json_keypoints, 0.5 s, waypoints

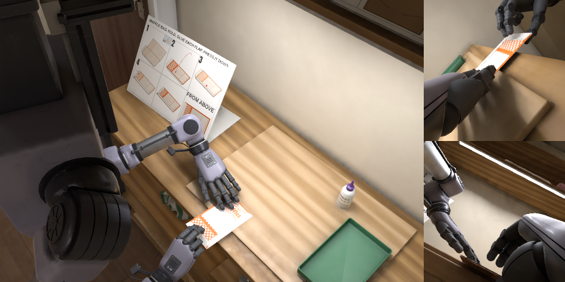R 257 -44 11, 78 48 -40, 39 12 91, 30, tips 15 25 124, 22 69 125, 5 70 125, -11 40 66, -27 38 59. L 367 102 -21, 14 -16 -98, -12 98 -18, 30, tips 56 -103 74, 30 -143 97, 5 -154 102, -20 -145 98, -44 -120 88. Base. Camera 100 -573 1033, 24 62 -75, 93 -37 0
{"right": {"points": [162.6, -100.9, 59.4, 246.9, -46.7, -11.1, 266.4, -40.9, 34.0], "thumb": [15.2, 25.1, 124.1], "index": [22.5, 69.5, 125.2], "middle": [5.0, 69.8, 125.1], "ring": [-11.3, 40.0, 65.7], "little": [-27.0, 37.5, 59.1]}, "left": {"points": [350.2, 122.0, 96.1, 364.1, 126.7, -25.6, 370.3, 78.0, -16.6], "thumb": [55.8, -103.5, 74.2], "index": [30.3, -143.1, 96.9], "middle": [5.0, -153.7, 101.9], "ring": [-20.1, -144.8, 97.6], "little": [-43.8, -120.0, 88.2]}, "base": [0.0, 0.0, 0.000]}

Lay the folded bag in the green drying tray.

{"right": {"points": [173.3, -99.6, 59.7, 257.7, -43.8, -8.3, 274.8, -38.5, 31.1], "thumb": [15.2, 26.8, 124.9], "index": [22.4, 68.6, 126.0], "middle": [5.0, 67.0, 124.9], "ring": [-11.2, 40.2, 66.1], "little": [-26.9, 37.7, 59.7]}, "left": {"points": [349.4, 120.4, 93.9, 363.1, 125.8, -27.5, 368.8, 79.3, -19.7], "thumb": [55.9, -103.5, 74.1], "index": [29.2, -140.4, 99.7], "middle": [4.0, -150.5, 104.7], "ring": [-19.7, -144.2, 97.1], "little": [-44.4, -122.1, 85.2]}, "base": [0.1, 0.0, 0.000]}
